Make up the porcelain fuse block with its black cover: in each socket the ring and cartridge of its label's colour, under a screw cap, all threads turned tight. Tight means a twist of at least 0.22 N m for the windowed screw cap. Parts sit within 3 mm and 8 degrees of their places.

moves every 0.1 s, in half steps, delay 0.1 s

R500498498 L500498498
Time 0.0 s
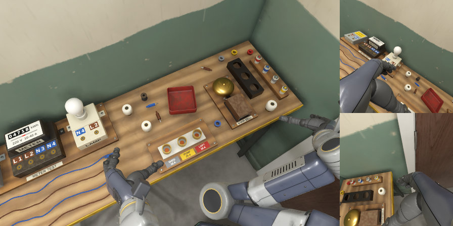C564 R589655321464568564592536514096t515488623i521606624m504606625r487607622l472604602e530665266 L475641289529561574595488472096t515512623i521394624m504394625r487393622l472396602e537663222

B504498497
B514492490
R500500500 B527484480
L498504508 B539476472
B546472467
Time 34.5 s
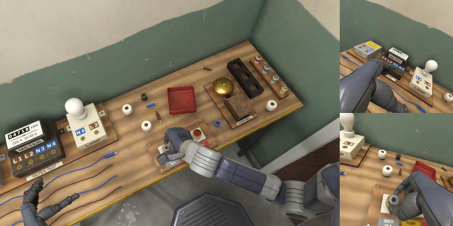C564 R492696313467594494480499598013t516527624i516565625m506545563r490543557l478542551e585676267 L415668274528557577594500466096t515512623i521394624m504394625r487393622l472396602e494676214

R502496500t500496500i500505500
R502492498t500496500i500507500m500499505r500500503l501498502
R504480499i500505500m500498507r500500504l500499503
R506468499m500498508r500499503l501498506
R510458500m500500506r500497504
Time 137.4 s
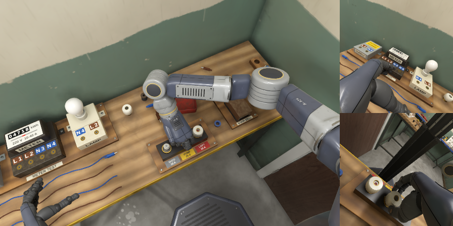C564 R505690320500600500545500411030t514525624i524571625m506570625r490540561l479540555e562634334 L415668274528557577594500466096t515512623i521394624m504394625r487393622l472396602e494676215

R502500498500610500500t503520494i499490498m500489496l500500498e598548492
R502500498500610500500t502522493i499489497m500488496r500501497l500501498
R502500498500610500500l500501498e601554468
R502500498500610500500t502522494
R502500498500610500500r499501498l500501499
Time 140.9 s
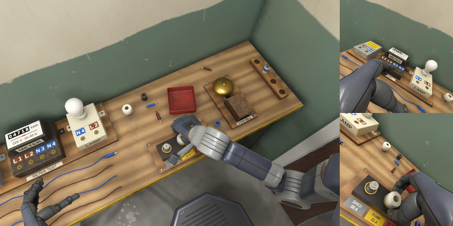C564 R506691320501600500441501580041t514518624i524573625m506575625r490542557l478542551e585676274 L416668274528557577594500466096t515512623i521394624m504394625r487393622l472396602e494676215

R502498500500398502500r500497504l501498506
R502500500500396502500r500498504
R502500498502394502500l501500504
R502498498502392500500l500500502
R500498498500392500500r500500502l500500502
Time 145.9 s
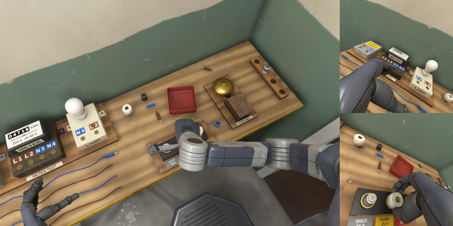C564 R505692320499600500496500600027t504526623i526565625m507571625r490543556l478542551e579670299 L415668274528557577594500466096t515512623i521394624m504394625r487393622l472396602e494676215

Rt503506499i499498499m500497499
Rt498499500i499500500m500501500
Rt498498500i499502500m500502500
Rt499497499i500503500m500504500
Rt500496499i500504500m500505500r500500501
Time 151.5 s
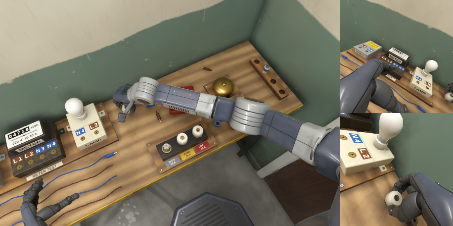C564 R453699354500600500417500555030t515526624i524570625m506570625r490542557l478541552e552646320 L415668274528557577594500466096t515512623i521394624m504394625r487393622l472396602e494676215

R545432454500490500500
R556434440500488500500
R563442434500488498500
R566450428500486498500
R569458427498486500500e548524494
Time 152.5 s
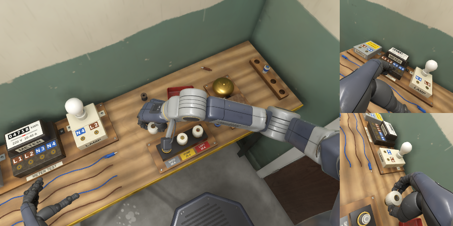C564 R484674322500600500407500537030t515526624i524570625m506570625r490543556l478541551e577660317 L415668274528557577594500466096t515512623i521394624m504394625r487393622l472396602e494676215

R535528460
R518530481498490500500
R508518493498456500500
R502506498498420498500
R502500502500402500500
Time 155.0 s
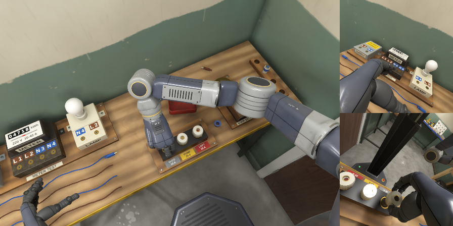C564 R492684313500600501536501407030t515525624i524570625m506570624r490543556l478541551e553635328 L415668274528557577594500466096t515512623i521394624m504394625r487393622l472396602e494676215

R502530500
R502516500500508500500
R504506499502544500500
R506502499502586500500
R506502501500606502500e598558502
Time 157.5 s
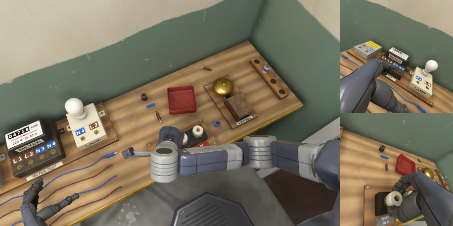C564 R492690313499600499511501599033t515523624i524571626m506571625r490543556l478541551e562666300 L415668274528557577594500466096t515512623i521394624m504394625r487393622l472396602e494676215

R504496501500412500500
R504494501500400500500t500498500m500501500
R504494499502398500500m500499500
R504496499502398500500t499499500m500499500r500498503l500499503e569510492
R502498498500398500500i500499500r500498506
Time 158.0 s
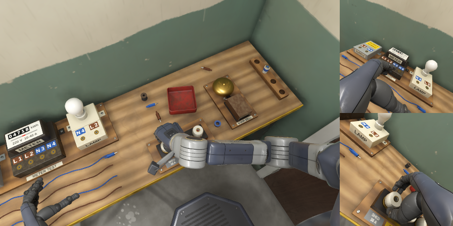C564 R492690313500600499439501579040t516520624i524575626m506575625r490543556l478541551e580670300 L415668274528557577594500466096t515512623i521394624m504394625r487393622l472396602e494676215

R500498500500398502500m501501500r500498506l501497504
R502500502500398502500r500500503l501499504e528476551
R504500501500398500500r500500502l501499504
R504500501500396500500r500500502
R502500500500396500500r500500502
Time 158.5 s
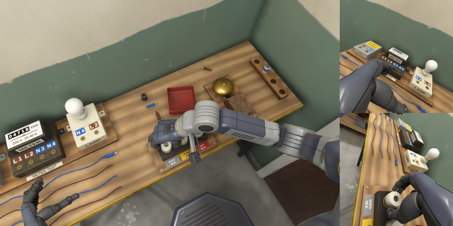C564 R492690313501600500400501495040t515519624i524574626m507575625r490540562l479539557e589666310 L415668274528557577594500466096t515512623i521394624m504394625r487393622l472396602e494676215

R502498500500398500500r500500502l500500502
R500498500500398500500r500500502
R500498498500396502500
R500498498498396502500
R500498498500398500500
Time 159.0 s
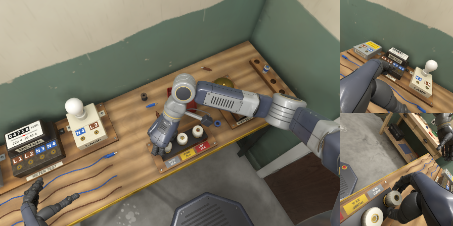C564 R492690313500600501447501415040t515519624i524574626m507575625r490540566l479539560e577651326 L415668274528557577594500466096t515512623i521394624m504394625r487393622l472396602e494676215

R500498498500398500500
R502498498500396500500e404438500
R502498498500398500500
R502498498500398500500
R502500498500398500500
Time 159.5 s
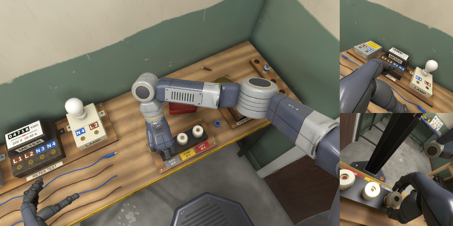C564 R492690313500600500539500408040t515519624i524574626m507575625r490540566l479539560e552636328 L415668274528557577594500466096t515512623i521394624m504394625r487393622l472396602e494676215

R502498500500404502500t500504500i500495500m500496500e442464473
R502498498500438500500t500505500i500494500m500495500
R502500498500476500500t500505500i500494500e487484495
Rt500504500i500499500m500495500
Rt500504499i500497499m500498499
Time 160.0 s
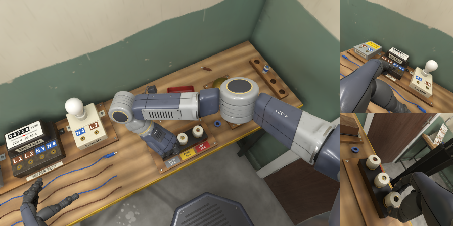C564 R492690313500600500588500452033t516522625i524570626m507571625r490540566l479539560e540628322 L415668274528557577594500466096t515512623i521394624m504394625r487393622l472396602e494676216

Rt500512497i499492498m499494498r500500498l500500498
Rt501521494i499488497m499490496r500500497l501500497
R502500500500506500500t502522494i498487497m499489497
R504500501500544500500t502522494r500500497l501501497
R504500499502584502500i498487497m500489497r500500497
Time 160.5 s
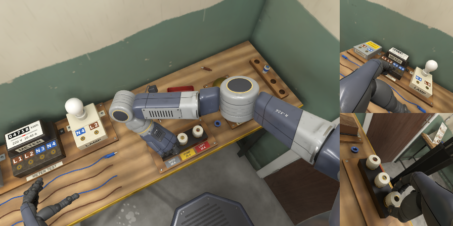C564 R492690313500600500585500447030t515525624i524569625m506571625r490540563l479539557e540628323 L415668274528557577594500466096t515512623i521394624m504394625r487393622l472396602e494676215

R502500498500602502500m500489496l500500498e567534533
R502500500500604500500r500500497l500500498
R502500500500606500500
R502500500500606502500r500501497l500501498e601556513
R502500500500606502500
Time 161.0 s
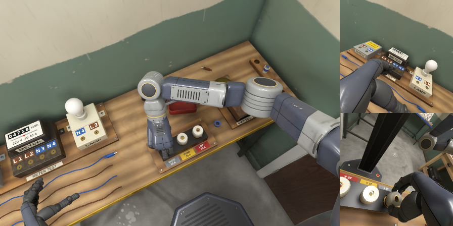C564 R492690313500600500506500400030t515525624i524569626m506570625r490540559l479540554e558638329 L415668274528557577594500466096t515512623i521394624m504394625r487393622l472396602e494676215

R502500500500606500500
R502500500500606500500r499501499l500501498e594556473
R502500500502606502500
R502500500502606500500
R502500500500606500500r500501499l500501499
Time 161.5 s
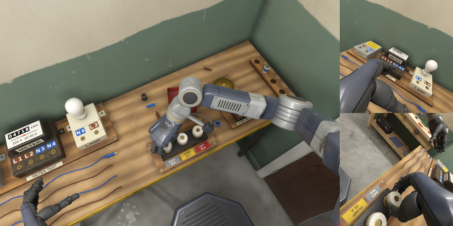C564 R492690313500600500426500432030t516525624i524569626m506570625r490542557l478541551e584654325 L415668274528557577594500466096t515512623i521394624m504394625r487393622l472396602e494676215

R502500500500606500500
R502500500500606500500
R502500500500606500500
R502500500502606500500
R502500500502608500500e453516470
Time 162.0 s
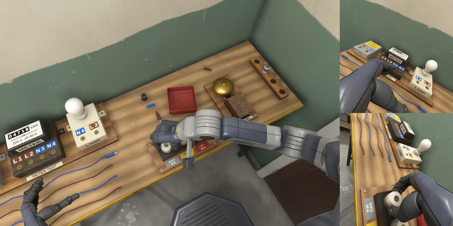C564 R492690313500600499406500534030t516525624i524569626m506570625r490542556l478542551e590667307 L415668274528557577594500466096t515512623i521394624m504394625r487393622l472396602e494676215

R502500502500608500500
R502500502500606498500
R502500502502604498500
R502500500502594500500
R504498501500580500500e428476501
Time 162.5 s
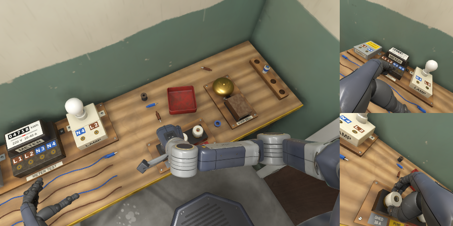C564 R492690313500600500476500597030t515524624i524568626m506570625r490542556l478542551e572668303 L415668274528557577594500466096t515512623i521394624m504394625r487393622l472396602e494676215

R503498503500566500500t501516496i499492498m500493498e441484487
R504498501500538500500t500505499i500498499m500498499
R504498499500510500500t500499500i500501500m500501500
R504500501500488500500t501498500i500502500m500502500
R504500501500468500500t501497500i500503500m500503500
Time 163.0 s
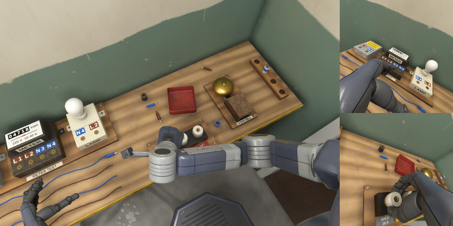C564 R492690313500600500513500599033t515522625i524570626m506571625r490542556l478542551e561665300 L415668274528557577594500466096t515512623i521394624m504394625r487393622l472396602e494676215

R504500499500438500500t500497500i500505500m500504500
R502500498500412500500m500502500
R502498498500400500500t499498500
R502498498500396502500t500499500r500498503l500499501
R502498498500396502500r500498506l501498505e570512486
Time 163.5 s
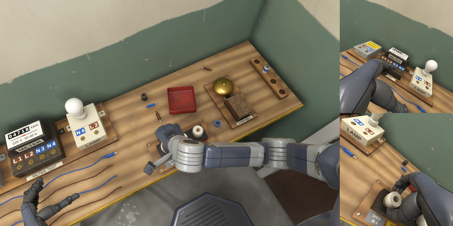C564 R492690313501600499445501584041t515518625i524575626m506574625r490542556l478542551e576670300 L415668274528557577594500466096t515512623i521394624m504394625r487393622l472396602e494676215

R502498498502398502500m500501500r500498505l501497505
R502498500502398502500l501498506
R502500500500398500500t500501500r500500502l500500503
R502500500500396500500r500500502l500500503e508462577
R502500500500396500500r500500502
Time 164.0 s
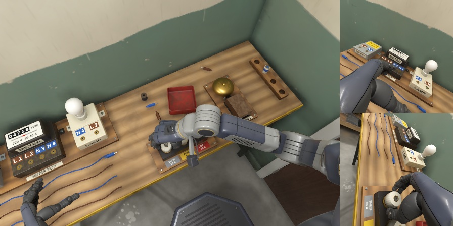C564 R492690313500600500400500503041t516519625i524575626m506575625r490540562l478539557e589669303 L415668274528557577594500466096t515512623i521394624m504394625r487393622l472396602e494676215

R504498501500398500500r500500502
R502498498498398500500r500500502l501500501
R500498498498396500500r500500502
R500498498500396500500
R500498498500398500500
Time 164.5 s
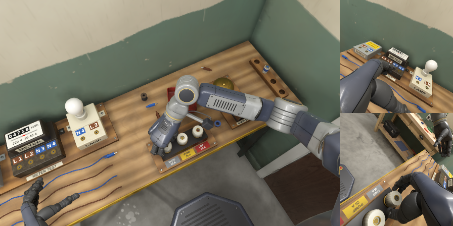C564 R492691313500600500441500420041t516519625i524575626m506575625r490540565l479539559e581655323 L415668274528557577594500466096t515512623i521394624m504394625r487393622l472396602e494676215

R500498498500398500500
R502498498500396500500
R502498498500398500500
R500498500500398500500e411440487
R502500500500398500500
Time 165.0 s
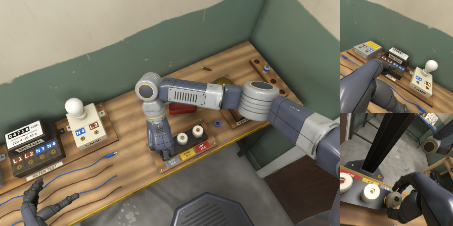C564 R492690313500600500532500405041t516519625i524575626m506575625r490540566l479539559e556640328 L415668274528557577594500466096t515512623i521394624m504394625r487393622l472396602e494676215

R502500498500398500500
R502498498500406500500t499505500i499494500m500496500
R502498498500442502500m500490500e470478487
R502498498500478502500t500505500i500494500m500496500
R504500501t500501500i500498500m500501500
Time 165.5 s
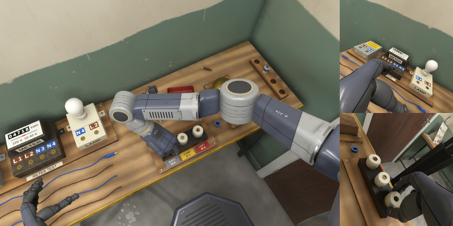C564 R492690313500600500588500452033t515522625i524571626m506570625r490540566l479539559e540630322 L415668274528557577594500466096t515512623i521394624m504394625r487393622l472396602e494676215

Rt501510498i500495499m500498499r500500499l500500499
Rt501518495i499491497m500493497r500500497l500500497
Rt502524493i499488496m500489496
R502500498500510500500t502522494r500500497
R504500499500548500500i498487497m500489497r500500497l501501498e519506514
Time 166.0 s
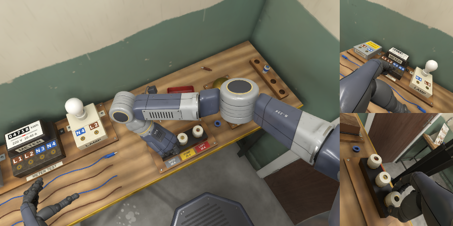C564 R491690313500600500588500452030t515525624i524570625m506571625r490540563l479539557e540629322 L415668274528557577594500466096t515512623i521394624m504394625r487393622l472396602e494676215

R504500499500586500500t502522494l501501498
R502500498500604500500t502519495i498489498m499491497r500500497l501501498
R502500498500606500500t503516496i499491498m499492498r500501497l500500498
R502500498500606502500t503519495i498489498m499490497l500500498e593550522
R502500500500606502500t503521494i498488497r500501498l500500498
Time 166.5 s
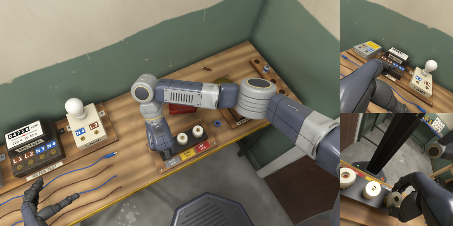C564 R492691313500600500524500403031t515525624i524569625m506571625r490540559l479540554e554637328 L416668274528557577594500466096t515512623i521394624m504394625r487393622l472396602e494676215

R502500500500606500500t503522494m500489497r500501498l500501498
R502500500500606500500e596558484
R502500500500606500500i498487497r499501499
R502500500500606500500t502520495i498488497m499490497r499501499l500501499
R502500500500606500500t502522493i498487496m499489496
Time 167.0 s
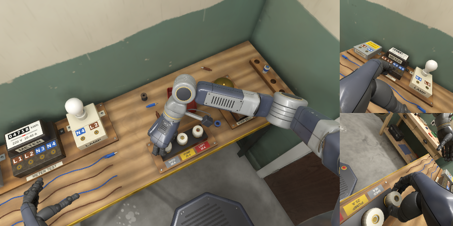C564 R492691313500600500431500427030t516525624i524570626m507570625r490542557l478541552e580652326 L415668274528557577594500466096t515512623i521394624m504394625r487393622l472396602e494676215

R502500500500606500500r500501499
R500500500500606500500
R500500500500606500500i498487497
R502498500502606500500
R502498502502606500500e472526451
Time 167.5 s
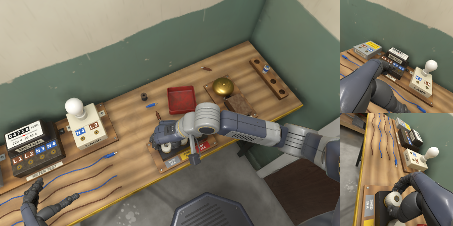C564 R492691313500600499400500507030t516524624i524569625m506570625r490543556l478542551e590667308 L416668274528557577594500466096t515512623i521394624m504394625r487393622l472396602e494676215

R502500502500606500500
R502500502500606500500
R502500502502608498500
R502500502502608498500t501520494i499489497m500491497r500501500e409476515
R503500503500606500500t501523494i499488497m500490497
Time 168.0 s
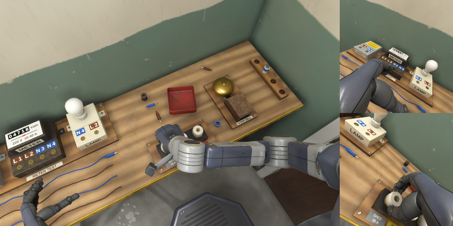C564 R492691313500600500461500592030t515524624i524569625m506570625r490543556l478542551e577670301 L415668274528557577594500466096t515512623i521394624m504394625r487393622l472396602e494676215

R503498503500596500500t501516496i499492498m500493498
R504498501500558500500t501505499i499498499m500498499r500499500
R504498501500516500500t501500500i499502500m500501500
R504498499500488500500t501498500i500503500m500502500
R504498499500468500500t501498500i500504500m500504500
